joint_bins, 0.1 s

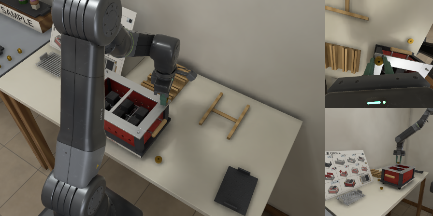R joints -11 33 95 0 52 -97, 510 25 155, 0 0 -100, -95 -31 0, 25. Torso joints 533. Base. Camera -95 -343 984, 53 33 -78, 55 -84 2

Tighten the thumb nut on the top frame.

128 128 128 128 128 143 0 128 128 128 128
